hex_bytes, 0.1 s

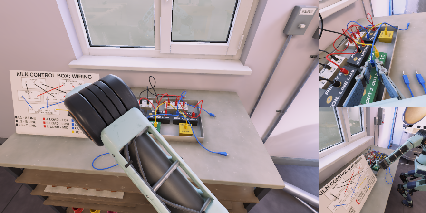R -79 523 520, 73 59 34, 43 -1 -90, 17. Base. Camera 589, 0 63 77, 100 0 0

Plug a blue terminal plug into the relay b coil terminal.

8007FD79B800800800E09800800800
